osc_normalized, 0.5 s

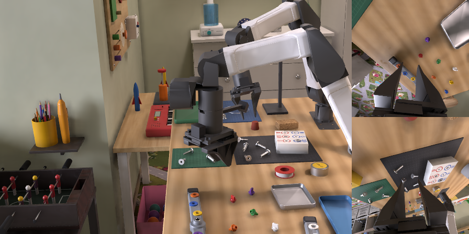R 338 -113 89, -19 36 -91, -98 -11 17, 36. L 425 270 104, 3 -2 -100, -70 72 -4, 36. Camera 428 1352 580, 9 -94 -32, -100 -8 -5

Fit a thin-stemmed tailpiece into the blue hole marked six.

[-0.084, 0.228, -0.103, 0.154, -0.056, 0.549, 0.04, 0.000, 0.000, 0.000, 0.000, 0.000, 0.000, 0.06]
